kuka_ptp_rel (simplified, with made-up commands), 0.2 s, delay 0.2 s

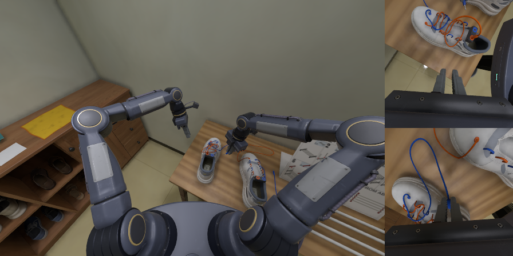R joints 35 36 44 108 -42 59 99, 420 -205 920, -8 14 -99, -92 -40 2, 7. L joints 12 57 54 77 -36 84 -42, 478 22 997, -29 -29 -91, -95 0 31, 13. Torso joints 526. Base. Head 0 49. Camera 52 -1 1537, 66 0 -75, 0 -100 0

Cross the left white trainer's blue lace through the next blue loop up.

R: PTP_REL {A1 -7.53, A2 3.37, A3 -3.09, A4 -5.72, A5 0.34, A6 6.87, A7 8.13}
R: GRIP(0.0)
L: PTP_REL {A1 0.00, A2 0.09, A3 -0.06, A4 0.10, A5 -0.06, A6 -0.17, A7 0.03}
